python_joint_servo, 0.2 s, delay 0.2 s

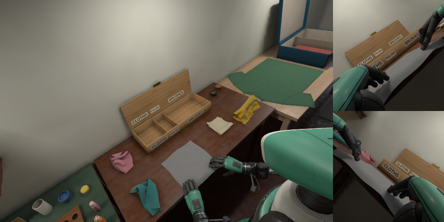R joints -23 40 -21 126 -49 -10 70, 391 -106 781, 58 30 -76, 67 36 65, 90, tips 15 -6 125, 21 98 127, 4 100 126, -12 101 122, -28 101 104. L joints 50 62 -103 125 -60 -51 115, 395 80 782, 57 -31 -76, -68 35 -65, 94, tips 15 7 124, 21 -101 125, 4 -103 125, -13 -102 122, -28 -100 104. Torso joints 236. Base. Camera 97 329 1692, 65 -40 -65, -62 -77 -15
right.servo_j([-0.398, 0.696, -0.363, 2.195, -0.847, -0.166, 1.218])
right.gripper.move(0.090)
right.move_thumb(0.015, -0.006, 0.125)
right.move_index(0.021, 0.098, 0.127)
right.move_middle(0.004, 0.100, 0.126)
right.move_ring(-0.012, 0.101, 0.122)
right.move_little(-0.028, 0.101, 0.104)
left.servo_j([0.877, 1.082, -1.797, 2.184, -1.052, -0.882, 1.999])
left.gripper.move(0.094)
left.move_thumb(0.015, 0.007, 0.124)
left.move_index(0.021, -0.101, 0.125)
left.move_middle(0.004, -0.103, 0.125)
left.move_ring(-0.013, -0.102, 0.122)
left.move_little(-0.028, -0.100, 0.104)
torso.move(0.236)
base.move(0.000, 0.000, 0.000)

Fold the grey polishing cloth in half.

right.servo_j([-0.256, 0.763, -0.457, 2.170, -0.791, -0.238, 1.249])
right.gripper.move(0.085)
right.move_thumb(0.015, -0.004, 0.124)
right.move_index(0.021, 0.101, 0.125)
right.move_middle(0.004, 0.098, 0.125)
right.move_ring(-0.012, 0.098, 0.122)
right.move_little(-0.028, 0.098, 0.105)
left.servo_j([0.916, 1.052, -1.764, 2.155, -0.975, -0.843, 1.973])
left.gripper.move(0.086)
left.move_thumb(0.015, 0.002, 0.125)
left.move_index(0.021, -0.097, 0.126)
left.move_middle(0.004, -0.098, 0.125)
left.move_ring(-0.013, -0.098, 0.122)
left.move_little(-0.027, -0.098, 0.105)
